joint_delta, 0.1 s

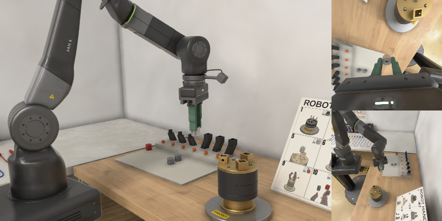R joints 22 29 92 1 59 -130, 452 -230 206, 0 1 -100, -96 -29 -1, 25. Torso joints 529. Base. Camera -394 -896 466, 72 67 -19, 67 -74 -4

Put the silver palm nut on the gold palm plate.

R575521463491517375475 B500500500
